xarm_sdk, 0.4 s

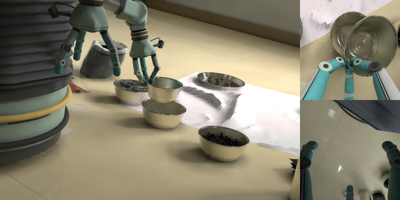R 379 50 324, 0 0 -100, 0 100 0, 142, tips 0 -82 147, 71 41 147, -71 41 147. L 191 563 152, 32 11 -94, 89 32 34, 0, tips 0 9 146, 7 -5 145, -5 -5 146. Camera 1217 -794 656, -56 76 -32, 77 63 14
right.set_servo_cartesian([379.2, 50.3, 323.8, -179.9, -0.1, 180.0])
right.set_gripper_position(850)
right.move_thumb(0.0, -81.8, 146.7)
right.move_index(70.7, 40.8, 146.7)
right.move_middle(-70.7, 40.8, 146.7)
left.set_servo_cartesian([191.3, 563.1, 151.8, 160.3, 0.3, 109.6])
left.set_gripper_position(0)
left.move_thumb(0.0, 8.7, 146.5)
left.move_index(6.6, -5.0, 145.4)
left.move_middle(-4.6, -4.7, 145.9)

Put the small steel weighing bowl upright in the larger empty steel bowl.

right.set_servo_cartesian([379.2, 50.3, 323.7, -179.9, 0.0, 180.0])
left.set_servo_cartesian([187.1, 579.4, 149.0, 160.2, -0.1, 111.2])
left.set_gripper_position(31)
left.move_thumb(0.0, -6.3, 138.3)
left.move_index(-8.4, 5.5, 134.0)
left.move_middle(11.6, 6.9, 133.8)
